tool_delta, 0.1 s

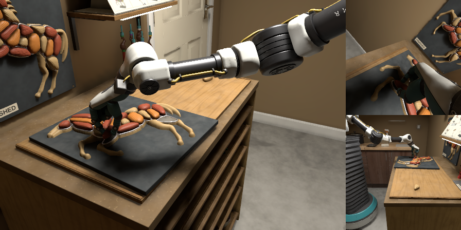R -182 406 671, 0 100 0, -98 0 21, 6, tips 16 32 124, 16 61 125, 7 45 63, -10 43 56, -22 42 51. Base. Camera 471, -1 47 88, 100 1 0

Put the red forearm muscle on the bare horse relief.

R500501511500500500494t501510497i501490497m500500501r500500500l500500500 B500500500
